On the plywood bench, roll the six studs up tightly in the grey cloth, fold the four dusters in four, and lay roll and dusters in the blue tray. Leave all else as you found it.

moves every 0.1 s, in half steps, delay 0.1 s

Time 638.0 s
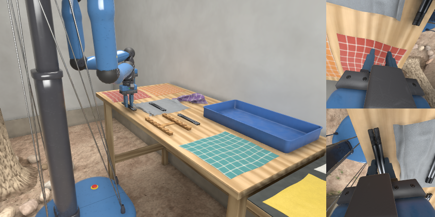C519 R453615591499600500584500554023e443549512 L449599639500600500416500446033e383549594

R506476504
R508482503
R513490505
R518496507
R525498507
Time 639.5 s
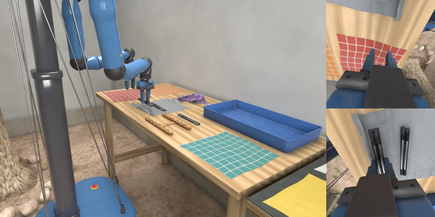C519 R479609596499600500584501554023e449547522 L449599639500600500416500446033e383549594

R524498505
R518502505
R513508505
R511514504
R508518503
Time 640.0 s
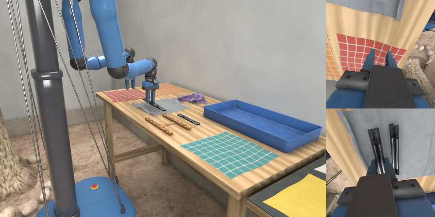C519 R485610597499600500584501554023e452546525 L449599639500600500416500446033e383549594

R506516504
R503514503
R502512499
R500510500
R500508500
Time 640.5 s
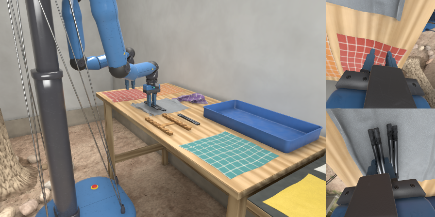C519 R487615598500600500584500554023e453546527 L449599639500600500416500446033e383549594

R500508500
R500506500
R499506498
R499504498
hold
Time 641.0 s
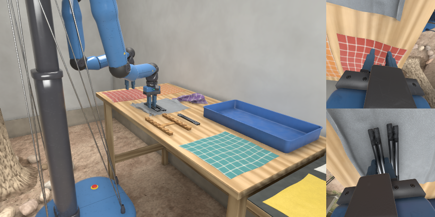C519 R487618598500600500584500554023e453546527 L449599639500600500416500446033e383549594

hold
R498498501
hold
R500498500
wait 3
R500498500500500500510
hold
R500498500500500500505
hold
hold
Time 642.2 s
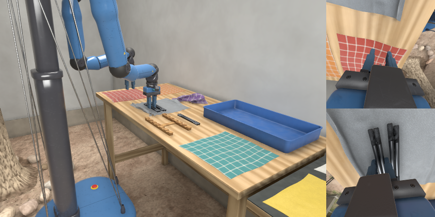C519 R487618598499600500584501554023e453546527 L449599639500600500416500446033e383549594

hold
hold
hold
hold
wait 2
R499496498
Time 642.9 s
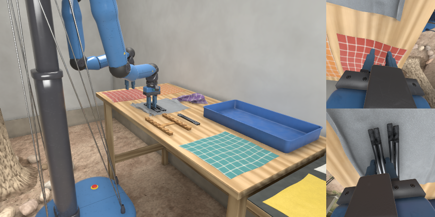C519 R487618598499600500584501554028e453546527 L449599639500600500416500446033e383549594

R500490500
R500486500
R500486500
R500488500
R500488500500500500507
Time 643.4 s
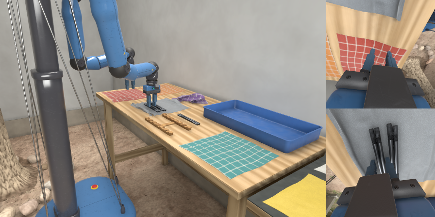C519 R487615598500600500584500554028e453546527 L449599639500600500416500446033e383549594

R501492502
R506496504500500500522
R510498507
R511498506500500500521
R512498508
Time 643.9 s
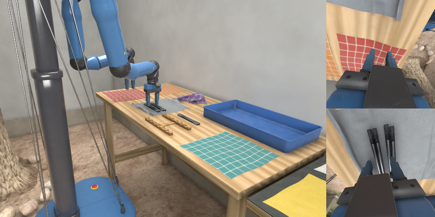C519 R488614599499600500584501554057e453545528 L449599639500600500416500446033e383549594

R512496508500500500509
R510498507
R506500504
hold
hold
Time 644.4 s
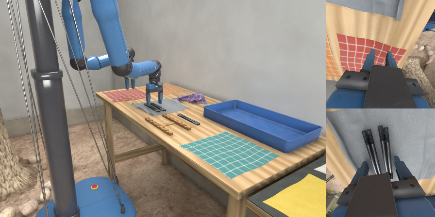C519 R491614601499600500584501554073e455544530 L449599639500600500416500446033e383549594

R500502500
R500508500
R500514500
R500516500
R500514500
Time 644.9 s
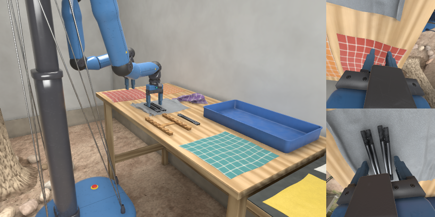C519 R491616601499600500584501554073e455544531 L449599639500600500416500446033e383549594

R497512499
R498508501
R500502500
hold
hold
hold
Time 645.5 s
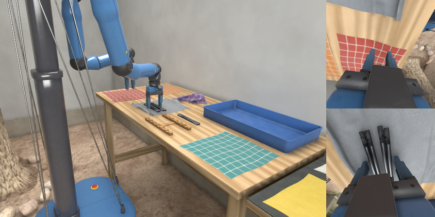C519 R491618601499600500584501554073e456544531 L449599639500600500416500446033e383549594

hold
R500500500500500500496
hold
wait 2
R500498500500500500496
hold
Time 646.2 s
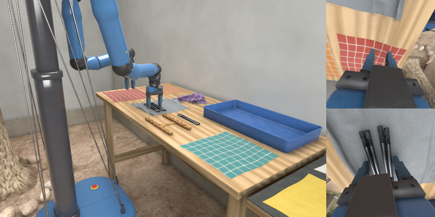C519 R491618601499600500584501554065e456544531 L449599639500600500416500446033e383549594

hold
R500500500500500500496
hold
R499500498500500500496
hold
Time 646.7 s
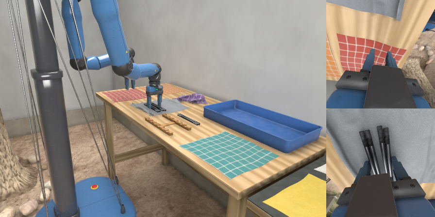C519 R491618601499600500584501554058e456544531 L449599639500600500416500446033e383549594

hold
R500500500500500500496
hold
R500498500500500500496
hold
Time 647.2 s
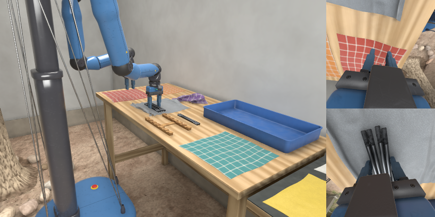C519 R491618601499600500584501554050e456544531 L449599639500600500416500446033e383549594

hold
R500500500500500500496
hold
hold
hold
R500500500500500500505
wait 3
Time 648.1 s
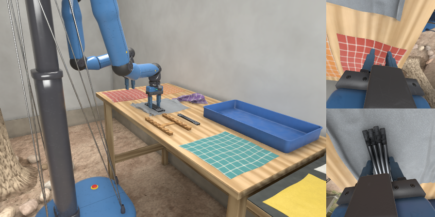C519 R491618601499600500584501554048e456544531 L449599639500600500416500446033e383549594

hold
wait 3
R498498501
R498494501
R500488500
R500480500
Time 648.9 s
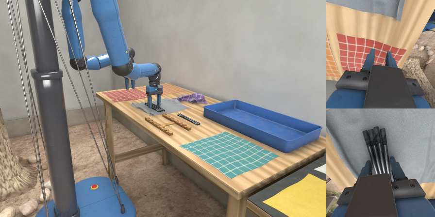C519 R491618601499600500584501554053e456544531 L449599639500600500416500446033e383549594

R500476500
R500478500
R501484497
R505488496
R509494492
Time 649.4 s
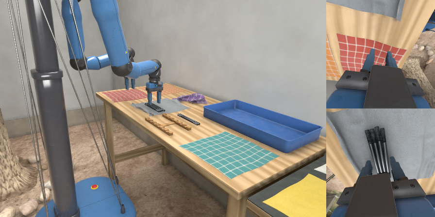C519 R491612601499600500584501554053e455545530 L449599639500600500416500446033e383549594

R516494482
R524494474500500500496
R529496467
R536496462500500500494
R540496456
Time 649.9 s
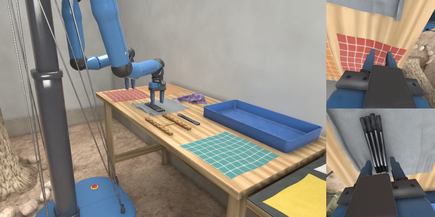C519 R495611596499600500584501554053e456545527 L449599639500600500416500446033e383549594

R545496452499500498497
R547498449
R549496448
R550496445
R554498444500500500495
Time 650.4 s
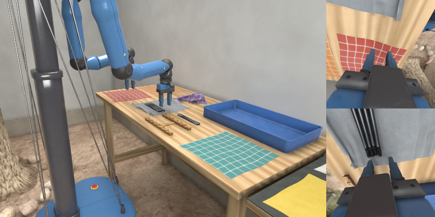C519 R509610582500600500584500554044e457546521 L449599639500600500416500446033e383549594

R554498444
R553496446500500500497
R551498447
R548498451
R543498455
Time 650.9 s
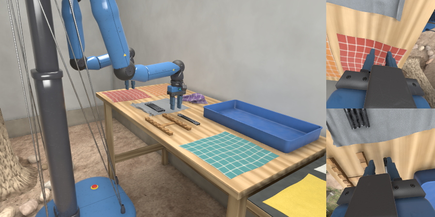C519 R523609567499600500584500554036e460546518 L449599639500600500416500446033e383549594

R540498456499500498497
R536498462
R530498469
R524498476
R518500481
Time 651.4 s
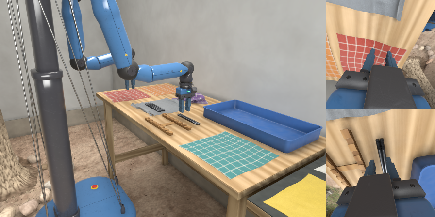C519 R534609556500600500584500554033e465546516 L449599639500600500416500446033e383549594

R512506488
R508510492
R507514495
R507518495
R505518496
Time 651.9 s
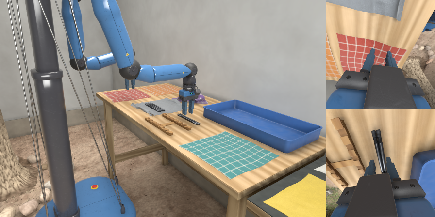C519 R537611552500600500584500554033e467545516 L449599639500600500416500446033e383549594

R501514497
hold
R499502498
hold
hold
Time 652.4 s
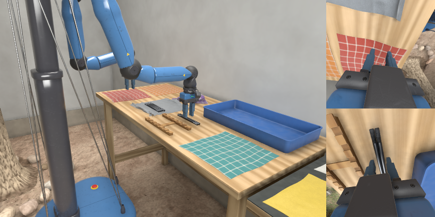C519 R538614551500600500584500554033e467545516 L449599639500600500416500446033e383549594

R500502500
R500506500
R500510500
R500510500
R500510500
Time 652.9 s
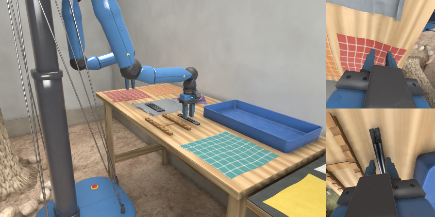C519 R538616551500600500584500554033e467545516 L449599639500600500416500446033e383549594

R500512500
R500510500
R500508500
hold
hold
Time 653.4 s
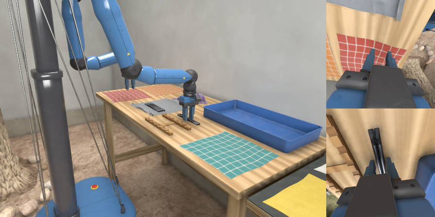C519 R538619551500600500584500554033e468545517 L449599639500600500416500446033e383549594

hold
R500500500500500500467
hold
R500498500
hold
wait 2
